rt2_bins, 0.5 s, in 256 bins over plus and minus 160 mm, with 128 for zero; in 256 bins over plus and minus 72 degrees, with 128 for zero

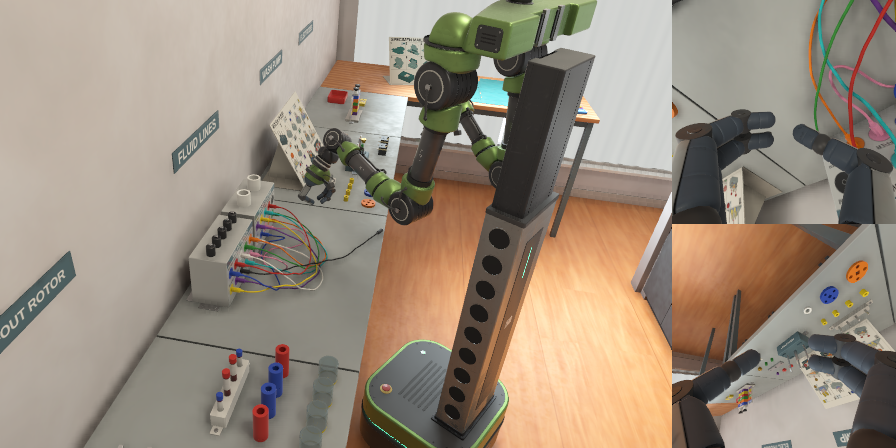R 398 -339 1087, 47 6 -88, 17 97 16, 47, tips 0 -33 130, 12 32 131, -12 31 130. L 499 205 974, 8 -10 -99, 29 95 -7, 17, tips 0 17 130, 12 -17 131, -12 -17 130. Base. Camera -547 1418 1895, 52 -67 -53, -76 -65 7

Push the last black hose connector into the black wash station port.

0 128 128 128 128 128 128 159 128 128 128 128 128 128 128 128 128 69 64 108 132 125 69 220 128 128 128 128 128 128 128 128 128 128 128 128
